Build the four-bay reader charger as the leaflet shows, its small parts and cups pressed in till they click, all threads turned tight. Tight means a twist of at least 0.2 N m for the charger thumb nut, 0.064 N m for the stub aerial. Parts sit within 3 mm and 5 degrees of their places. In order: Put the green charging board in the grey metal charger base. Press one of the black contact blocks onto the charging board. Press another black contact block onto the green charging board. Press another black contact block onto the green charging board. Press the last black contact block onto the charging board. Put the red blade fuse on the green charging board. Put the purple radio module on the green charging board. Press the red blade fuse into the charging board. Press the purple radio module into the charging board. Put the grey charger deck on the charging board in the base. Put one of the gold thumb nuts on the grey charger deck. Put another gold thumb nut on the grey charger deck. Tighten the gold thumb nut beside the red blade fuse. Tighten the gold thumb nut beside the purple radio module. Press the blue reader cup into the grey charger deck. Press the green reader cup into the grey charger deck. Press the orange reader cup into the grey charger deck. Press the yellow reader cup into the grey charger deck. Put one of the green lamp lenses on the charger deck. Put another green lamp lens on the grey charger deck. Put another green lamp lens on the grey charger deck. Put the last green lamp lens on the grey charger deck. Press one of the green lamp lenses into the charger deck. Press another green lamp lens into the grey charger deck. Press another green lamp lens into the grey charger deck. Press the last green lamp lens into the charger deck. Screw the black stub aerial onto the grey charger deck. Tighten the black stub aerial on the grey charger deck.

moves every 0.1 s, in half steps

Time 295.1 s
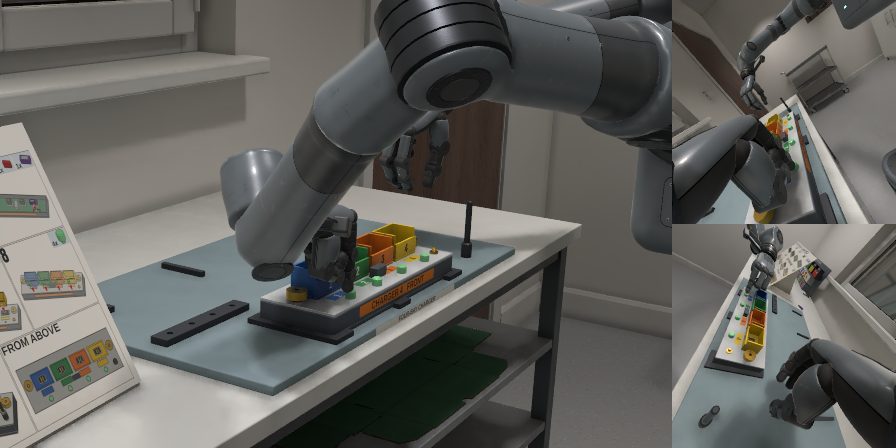C515 R529595651499600500417500445026t517526623i525568625m506568624r487540567e633526680 L501609566519594529462534414000t524456581i524453624m506456575r487460567e518527470

L500528500
L501530498
L501532498
hold
hold
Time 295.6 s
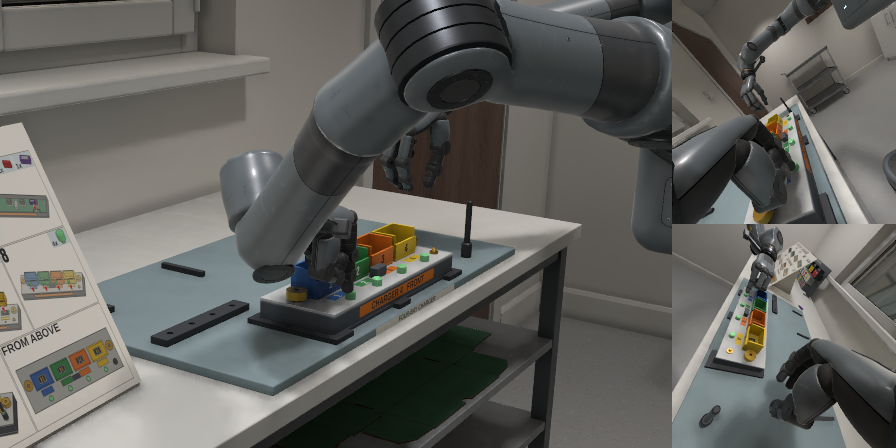C515 R530595651499600500417500445026t517526623i525568625m506568624r487540567e633526680 L502609566519594530462535414000t524456581i523453624m506456575r487460567e518527470

R497498501500496500500t500503500i500499500m500499500 L501522498
R502494501500490500500t501513497i500494498m500494498r500500498 L501514498
R510494497500476500500t500503500i500499500m500499500r500501500 L500506500e502490501
R519496494500460500500t501512497i500494499m500494498r500500498 L500496500
